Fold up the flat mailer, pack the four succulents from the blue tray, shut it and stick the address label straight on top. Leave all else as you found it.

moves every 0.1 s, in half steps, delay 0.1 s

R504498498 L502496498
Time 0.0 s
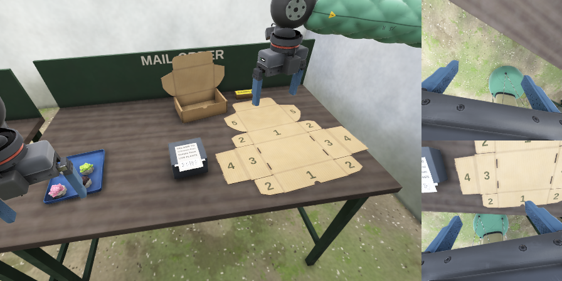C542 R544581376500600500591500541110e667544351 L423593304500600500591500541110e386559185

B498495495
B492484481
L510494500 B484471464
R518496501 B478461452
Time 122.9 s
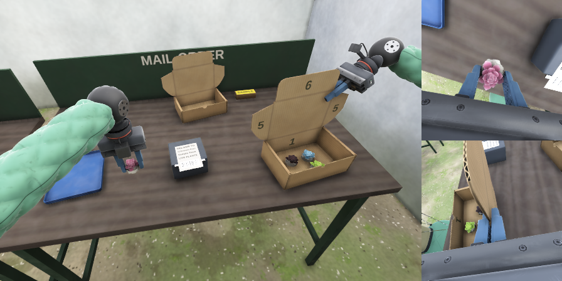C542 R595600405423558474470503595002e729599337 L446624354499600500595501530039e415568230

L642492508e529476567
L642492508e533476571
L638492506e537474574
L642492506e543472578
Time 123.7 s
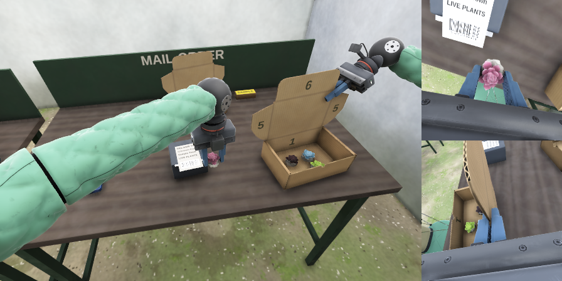C542 R595600405423558474470503595002e729599337 L509622357500600500595500530039e433554260

L636494512e572478591
L639496516e580480595
L635496518e586484594
L635498520e590488590
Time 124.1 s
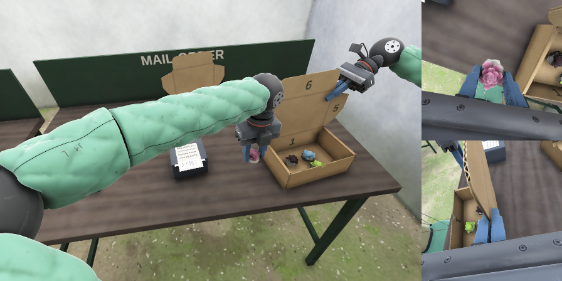C542 R595600405423558474470503595002e729599337 L539621360499600500595501530039e449547278

L633500520e594492588
L631506518e597498584
L625524517e597510582
L590566512e571534571
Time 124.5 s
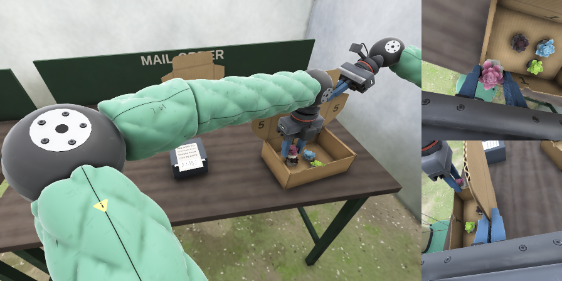C542 R596600405422558474470503595002e729599337 L568623365500600499595501530039e469545294

L550602506e544554558
L516606501e520562543
L500582500e509552528
L498552498e507536520
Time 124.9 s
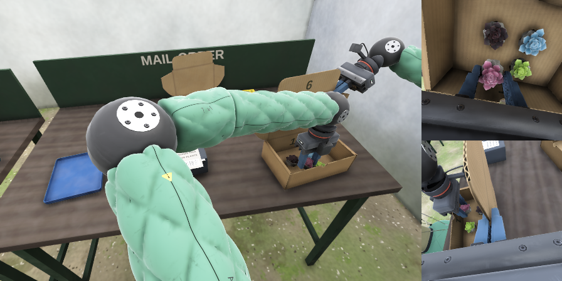C542 R596600405423558474470503595002e729599337 L578641366500600499595501530039e475552301

L498528496
hold
L498500498
hold
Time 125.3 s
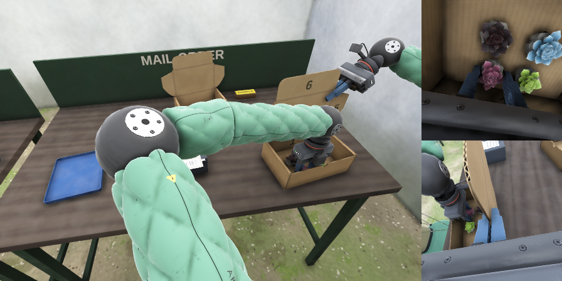C542 R596600405423558474470503595002e729599337 L578649366500600500595500530039e475556303

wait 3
L498496496
L496498496
hold
hold
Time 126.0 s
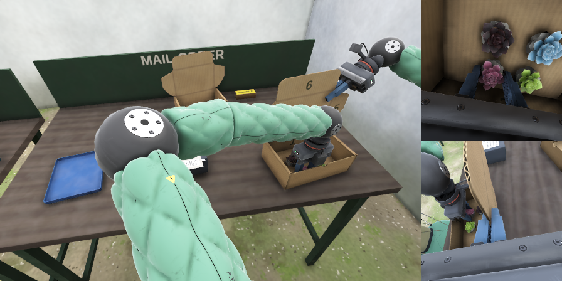C542 R596600405423558474470503595002e729599337 L578649366500600500595500530039e475556303

L498496498
hold
L498496498500500500519
hold
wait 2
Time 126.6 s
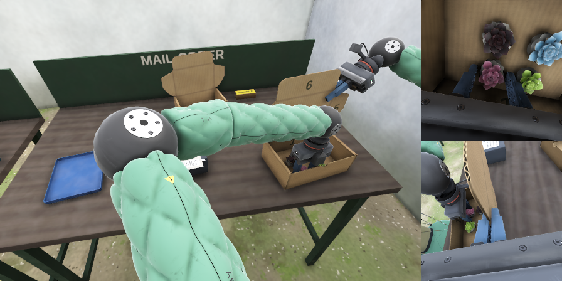C542 R596600405423558474470503595002e729599337 L578649366500600500595500530058e474556303

L498496498
hold
L500482498
L500456498
L498424498e502476490
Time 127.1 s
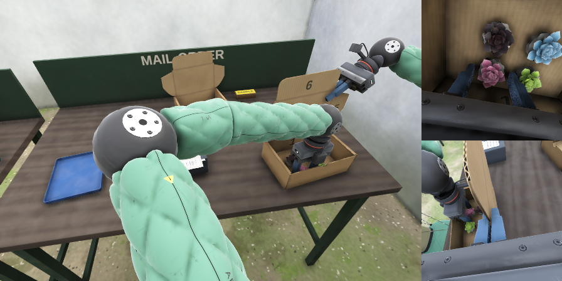C542 R596600405423558474470503595002e729599337 L578647366500600500595500530058e474555303

L498398496e503462484
L488388495504510498500e491466478
L466390497510532494500e458482462
L436404495516552491500e426506449
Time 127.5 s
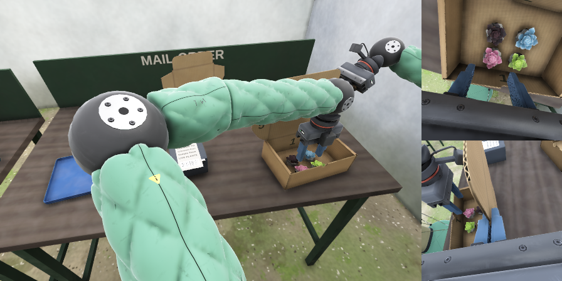C542 R596600405423558474470503595002e729599337 L576626366501600502597499524058e473547297

L412428492519564487500e403532438
L396442494521572487500e393550429
L390450491523574487500e395560425
L392450493523574487500e405562426
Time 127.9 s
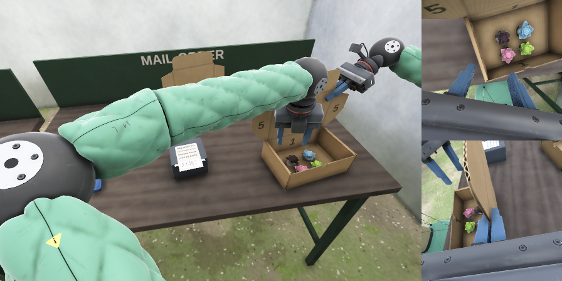C542 R595600405423558474470503595002e729599337 L554610365516598514594489468058e447553278

L392448499523576487500e415568430
L403458520523574487500e442570457
L416470554523574487500e470570493
L436482583521570487500e501562530
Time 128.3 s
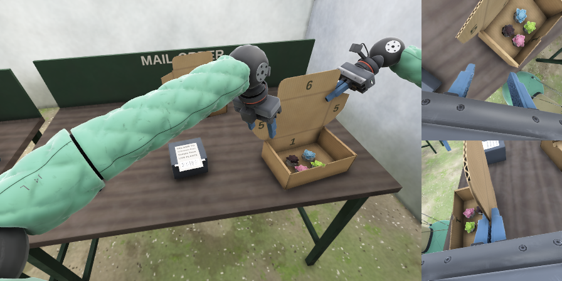C542 R596600405423558474470503595002e730599337 L533601370535592516561490422058e432566266

L452490602518564489500e524552555
L465496609516550491500e541538572
L481506609e555526580
L502516590504506500500e557518576
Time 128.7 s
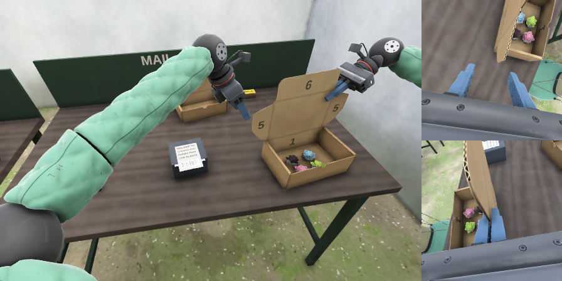C542 R595600405423558474470503595002e729599337 L524600393546588511530496405058e438574278

L532528553e547516560
L539528526e536514546
L524514507
hold
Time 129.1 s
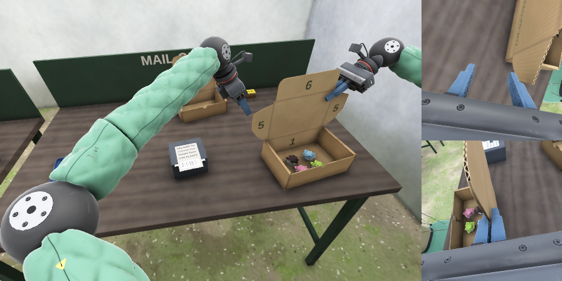C542 R595600405423558474470503595002e729599337 L530606401546588511530496405058e444575284

hold
hold
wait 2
L502498498
hold
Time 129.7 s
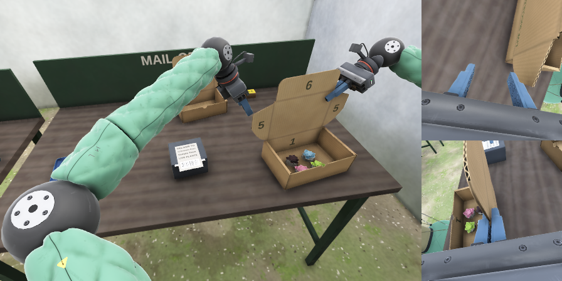C542 R596600405423558474470503595002e730599337 L530606401545588512530497405058e444575285

hold
L500496498
hold
L500496496500500498512
L501496478502500494500
L504496458507498486500
